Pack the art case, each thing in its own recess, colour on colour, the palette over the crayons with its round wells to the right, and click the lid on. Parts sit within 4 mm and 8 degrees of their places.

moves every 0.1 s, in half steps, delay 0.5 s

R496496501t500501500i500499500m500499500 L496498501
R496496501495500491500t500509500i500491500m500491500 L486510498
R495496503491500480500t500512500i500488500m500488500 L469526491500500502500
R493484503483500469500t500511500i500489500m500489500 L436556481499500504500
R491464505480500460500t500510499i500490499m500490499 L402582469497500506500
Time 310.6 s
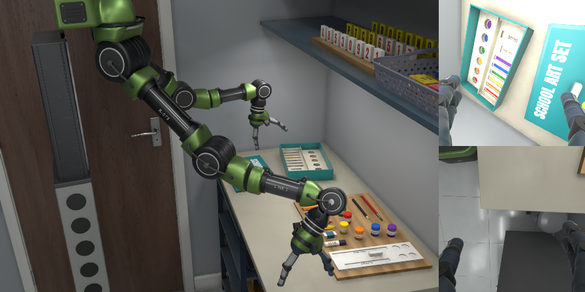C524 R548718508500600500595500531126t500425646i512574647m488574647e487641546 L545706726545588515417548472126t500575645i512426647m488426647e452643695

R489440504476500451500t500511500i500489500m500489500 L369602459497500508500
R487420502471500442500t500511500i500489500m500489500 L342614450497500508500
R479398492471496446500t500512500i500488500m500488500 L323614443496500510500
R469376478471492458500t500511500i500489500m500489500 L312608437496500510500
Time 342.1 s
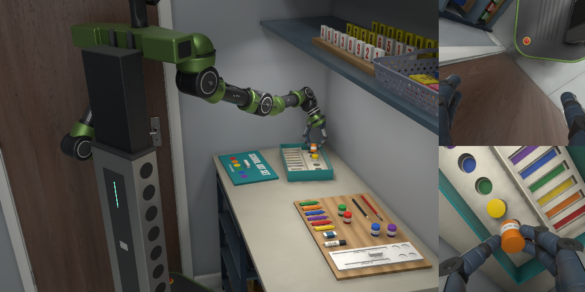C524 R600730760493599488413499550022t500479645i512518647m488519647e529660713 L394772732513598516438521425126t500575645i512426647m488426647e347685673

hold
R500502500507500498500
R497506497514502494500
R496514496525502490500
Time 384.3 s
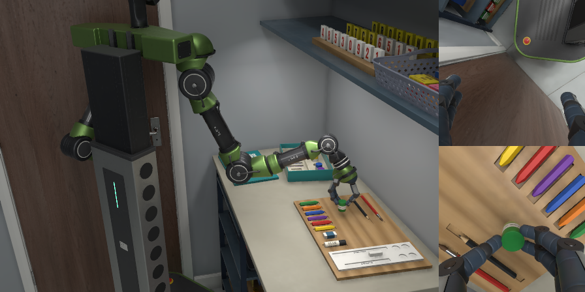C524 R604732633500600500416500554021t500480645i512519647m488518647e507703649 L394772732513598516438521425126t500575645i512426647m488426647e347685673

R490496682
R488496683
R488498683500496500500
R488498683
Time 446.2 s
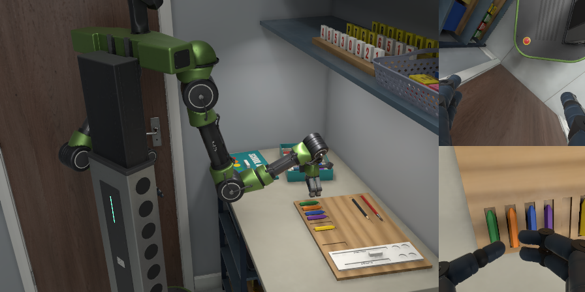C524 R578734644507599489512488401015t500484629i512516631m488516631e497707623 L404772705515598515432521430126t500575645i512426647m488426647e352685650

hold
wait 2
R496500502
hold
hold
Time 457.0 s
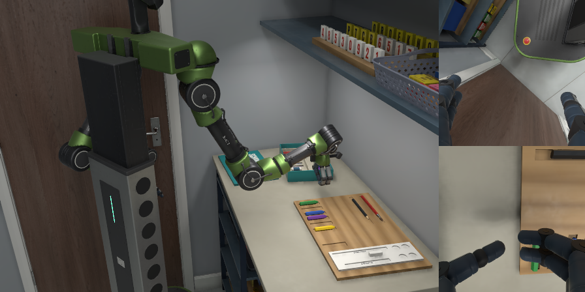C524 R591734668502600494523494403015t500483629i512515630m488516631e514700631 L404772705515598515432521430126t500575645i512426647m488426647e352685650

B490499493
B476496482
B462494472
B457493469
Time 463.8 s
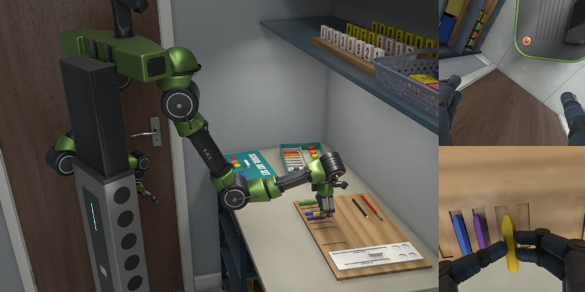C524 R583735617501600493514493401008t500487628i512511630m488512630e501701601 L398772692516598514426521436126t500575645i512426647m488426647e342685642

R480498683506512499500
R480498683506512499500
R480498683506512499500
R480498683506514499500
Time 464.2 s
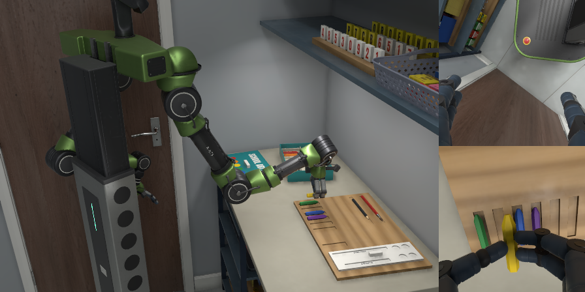C524 R581732643500600494509494401008t500487628i512511630m488512630e502700609 L398772692516598514426521436126t500575645i512426647m488426647e342685642

R480498683506512499500
R481498681506512499500
R482498680506510499500
R483500671506508499500
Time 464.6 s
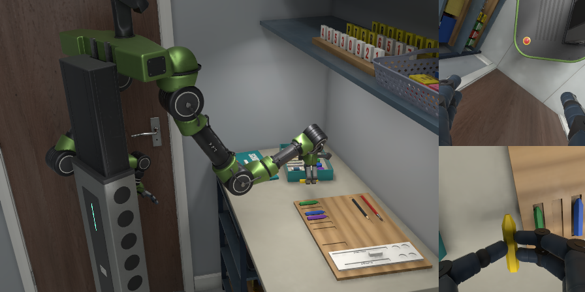C524 R578732671500600496502496400008t500487628i512511630m488512630e503698619 L398772692516598514426521436126t500575645i512426647m488426647e342685642

R485504656504508498500
R487512622
R489516585
R494514548
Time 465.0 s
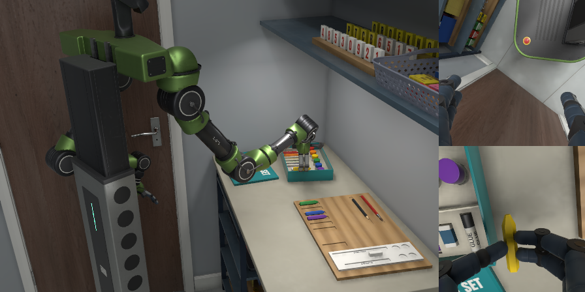C524 R576732699499600498496498400008t500487628i512511630m488512630e506692631 L398772692516598514426521436126t500575645i512426647m488426647e342685642

R496508521
hold
hold
hold
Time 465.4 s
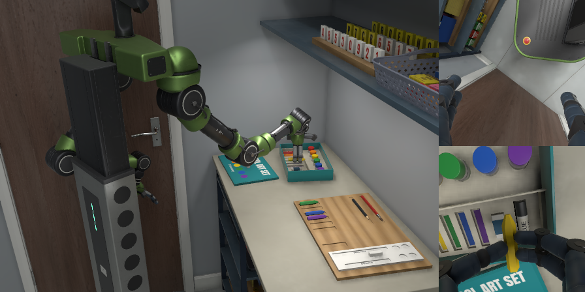C524 R574733722500600499492499400008t500487628i512511630m488512630e510683645 L398772692516598514426521436126t500575645i512426647m488426647e342685642

hold
hold
hold
R499498497
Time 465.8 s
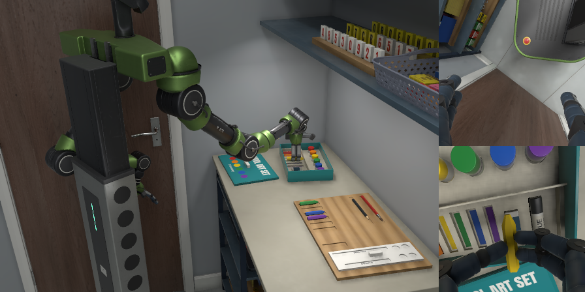C524 R573734727500600500491500400008t500487628i512511630m488512630e510680649 L398772692516598514426521436126t500575645i512426647m488426647e342685642

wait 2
R499498497 B504501503
B515503511
B529506521
Rt500504498m500498500 B538509529
B539509529
B532507523
B518503512
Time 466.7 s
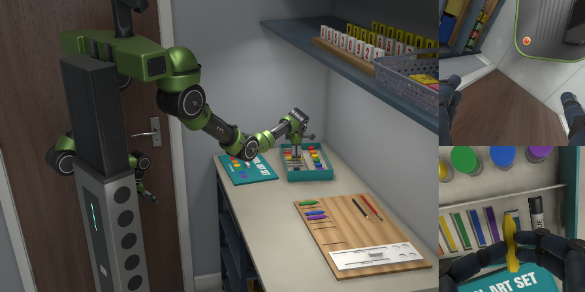C524 R573734727500600500492500400008t500487628i512512630m488512630e510680649 L398772692516598514426521436126t500575645i512426647m488426647e342685642

hold
hold
hold
hold
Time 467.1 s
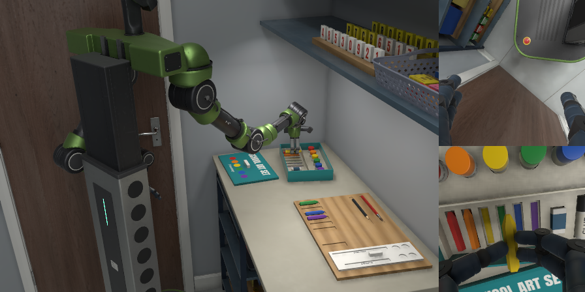C524 R574735750500600500499500400007t500488628i512512631m488512631e517680667 L402772702515598515431521431126t500575645i512426647m488426647e349685648

hold
hold
hold
hold
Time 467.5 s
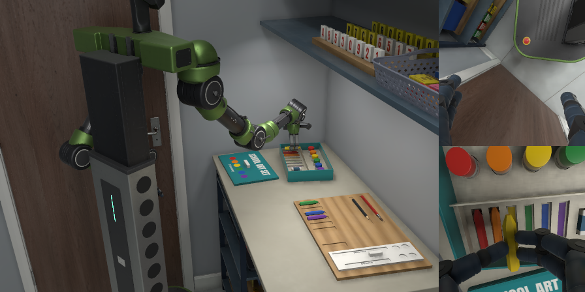C524 R574734756500600500501500400007t500488628i512512631m488512631e518681672 L403772706515598515432521430126t500575645i512426647m488426647e351684650

hold
hold
hold
hold
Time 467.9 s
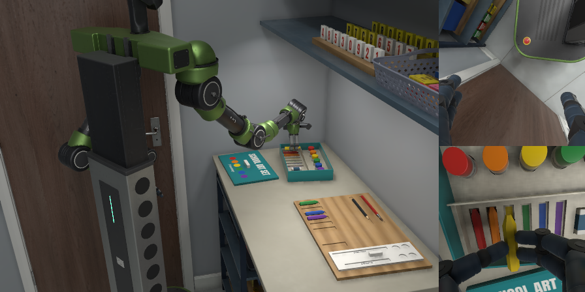C524 R575735757500600500501500400007t500488628i512512631m488512631e519680673 L404772706515598515432521430126t500575645i512426647m488426647e352685650

R502518501
R502536501
R502554501
R500560500500500503500
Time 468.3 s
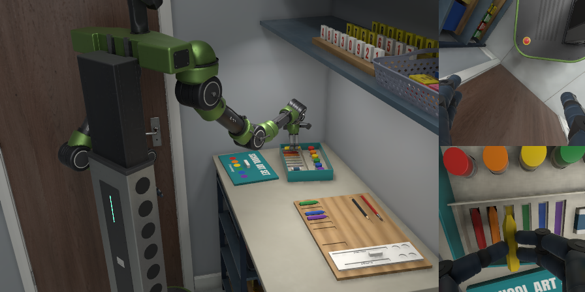C524 R574734756500600500501500400007t500488628i512512631m488512631e519680673 L403772705515598515432521430126t500575645i512426647m488426647e352685650

R500552500i500496499m500497498
R500540497
R500528497
R500520497501500498500
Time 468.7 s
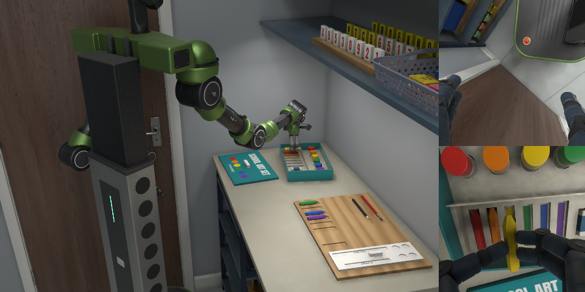C524 R575736757500600500501500400007t500488628i512512631m488512631e519680673 L403772706515598515432521430126t500575645i512426647m488426647e352685650

R498514499
R498506499
hold
hold
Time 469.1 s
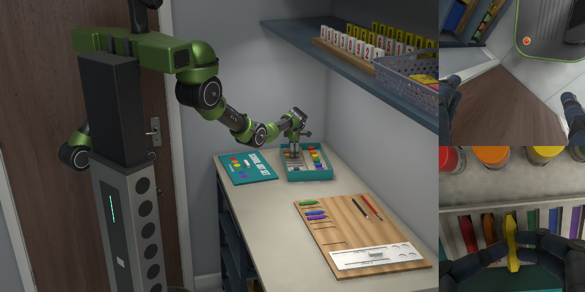C524 R575745757499600500501500400007t500488628i512512631m488512631e520678674 L403772706515598515432521430126t500575645i512426647m488426647e352685650

Rt500501499i500498499m500498499
Rt500501500i500500501m500500501
Rt500499500i500502500m500502500
Rt500497500i500503500m500503500
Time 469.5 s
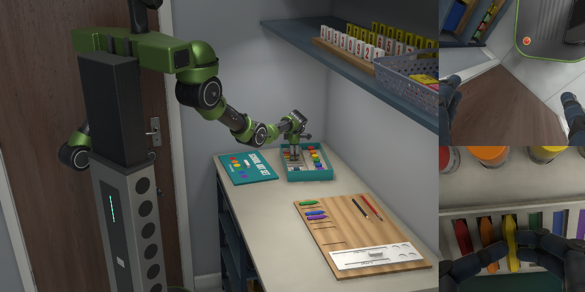C524 R575747757500600500501500400007t500488628i512511631m488512631e520678674 L403772706515598515432521430126t500575645i512426647m488426647e352685650

Ri500503500m500503500
hold
Ri500502501m500503501
Ri500502501
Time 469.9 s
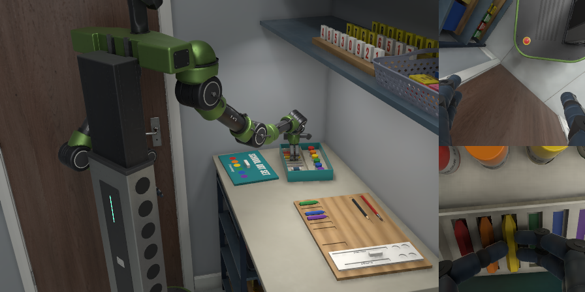C524 R575747757500600500501500400007t500487628i512511631m488512631e520678674 L403772706515598515432521430126t500575645i512426647m488426647e352685650

R500490497i500503501
R498470496t500499501
R500446480
R501420453500498500500i500501500m500501500
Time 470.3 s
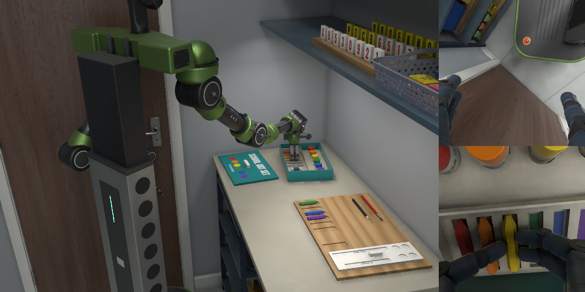C524 R575747757500600500501500400011t500485628i512513630m488513630e520678674 L403772706515598515432521430126t500575645i512426647m488426647e352685650

R501418410
R500432372497496500500t500500501m500500499
R502456343496496499500i500499500
R503476326494494501500t500499501
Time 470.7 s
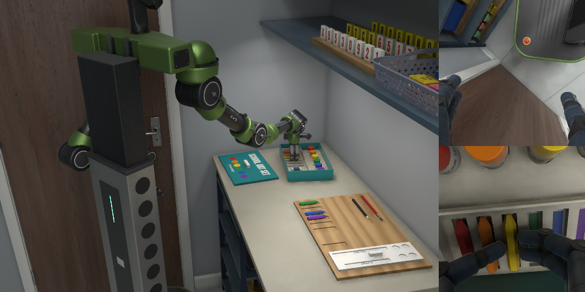C524 R575747757500600500501500400014t500485628i512515631m488516631e520678674 L403772706515598515432521430126t500575645i512426647m488426647e352685650

R503490318494492501500
R503496318494492501500
R503498318494492501500
R503498318494492501500
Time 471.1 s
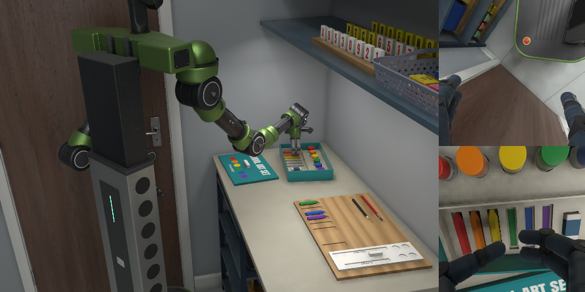C524 R575735747500600500502500400015t500484629i512516631m488516631e517686666 L403772706515598515432521430126t500575645i512426647m488426647e352685650

R503500316494492501500
R501500317494492501500
R501500317494492501500
R503500318494492501500
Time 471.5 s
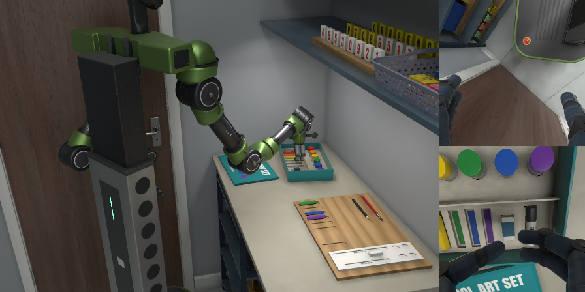C524 R576733721500600498505498400015t500483630i512515631m488516630e512696651 L403772705515598515432521430126t500575645i512426647m488426647e352685650

R504502324496494499500
R502506336496494499500
R501510360
R501516397
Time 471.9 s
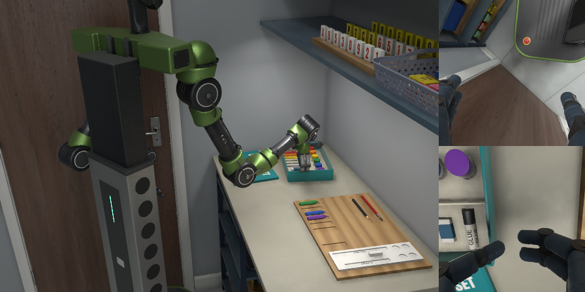C524 R576732693500600496509496400015t500483630i512515631m488516630e506702638 L403772705515598515432521430126t500575645i512426647m488426647e352685650

R500518434497498500500
R500512464
R499506484
hold
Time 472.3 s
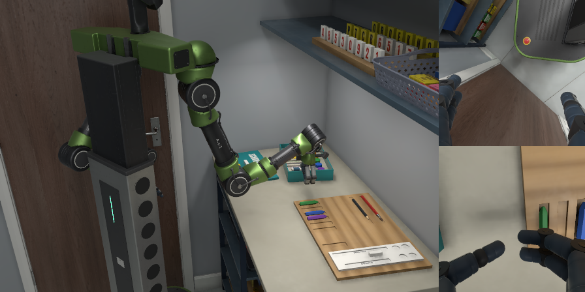C524 R577733667501600494513494401015t500483630i512515631m488516630e501705628 L403772705515598515432521430126t500575645i512426647m488426647e352685650

hold
hold
hold
hold
